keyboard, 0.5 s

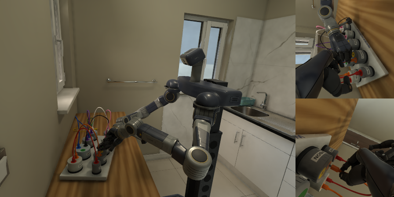R -249 546 855, -81 35 -47, 52 7 -85, 0, tips 15 37 124, 19 51 126, 7 45 63, -11 43 56, -22 42 51. L -177 491 783, -61 79 -11, 19 0 -98, 15, tips 17 -26 107, 17 -68 108, 6 -43 74, -10 -40 66, -21 -39 59. Base. Camera 1504, 2 26 97, 100 -6 0

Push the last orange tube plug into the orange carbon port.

R> thumb 2 8 -4 index 1 -6 -4
